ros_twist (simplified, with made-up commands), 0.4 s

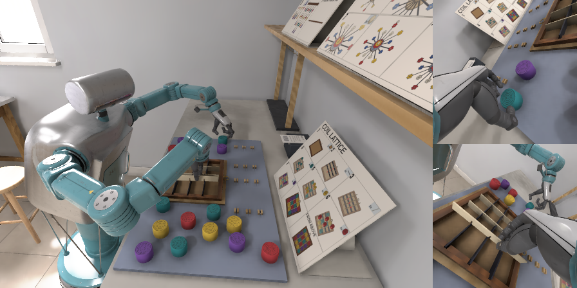R 557 -90 72, -2 -5 -100, -5 100 -5, 0, tips 15 37 125, 21 52 124, 4 51 123. L 627 263 50, 0 0 -100, -88 47 0, 33, tips 15 -14 109, 15 -80 110, 6 -43 75. Base. Camera 690 -771 616, -8 86 -51, 100 10 1

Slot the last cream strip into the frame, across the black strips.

right_twist: {linear: {x: 0.001, y: 0.003, z: -0.013}, angular: {x: -0.05, y: 0.03, z: 0.01}}
right_gripper: {position: 0.000}
right_thumb: {thumb_x: 0.000, thumb_y: 0.000, thumb_z: 0.000}
right_index: {index_x: 0.000, index_y: 0.000, index_z: 0.000}
right_middle: {middle_x: 0.000, middle_y: 0.000, middle_z: 0.000}
left_twist: {linear: {x: 0.000, y: 0.000, z: 0.000}, angular: {x: 0.00, y: 0.00, z: 0.00}}
left_gripper: {position: 0.033}
left_thumb: {thumb_x: 0.000, thumb_y: 0.000, thumb_z: 0.000}
left_index: {index_x: 0.000, index_y: 0.000, index_z: 0.000}
left_middle: {middle_x: 0.000, middle_y: 0.000, middle_z: 0.000}
cmd_vel: {linear: {x: 0.000, y: 0.000}, angular: {z: 0.000}}
